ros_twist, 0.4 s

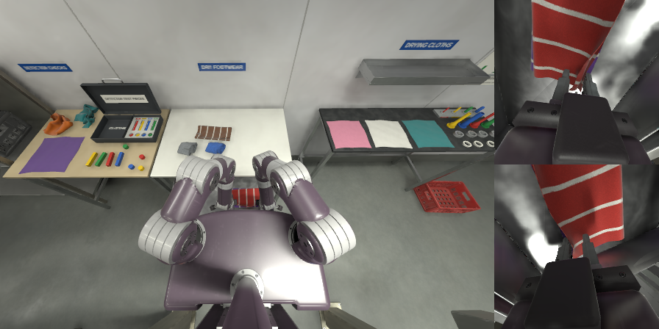R 312 -88 771, 29 7 -96, 95 -11 28, 24. L 312 95 770, 27 -7 -96, -96 -12 -26, 28. Base. Head 0 60. Camera 9 -1 1783, 50 0 -87, 0 -100 0

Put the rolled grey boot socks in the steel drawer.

right_twist: {linear: {x: -0.050, y: 0.001, z: 0.020}, angular: {x: 0.00, y: 0.16, z: 0.01}}
right_gripper: {position: 0.028}
left_twist: {linear: {x: -0.057, y: 0.011, z: 0.021}, angular: {x: 0.01, y: 0.16, z: -0.01}}
left_gripper: {position: 0.028}
cmd_vel: {linear: {x: 0.000, y: 0.000}, angular: {z: 0.000}}
head: {pan: 0.00, tilt: 0.00}
